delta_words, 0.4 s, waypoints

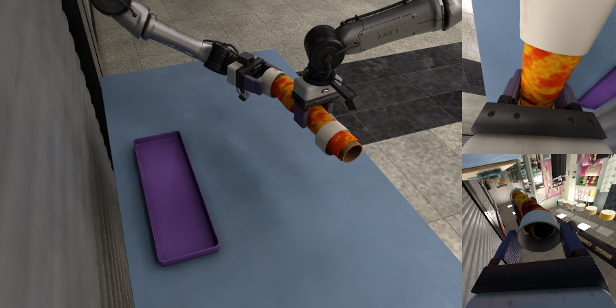R 95 543 863, 74 -1 -67, 67 0 74, 70. L 189 545 715, 0 100 0, -90 0 -45, 54. Camera 706, 0 68 73, 100 0 0

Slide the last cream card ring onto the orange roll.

R right 16 near 2 cw 13 close 3 L away 1 close 3
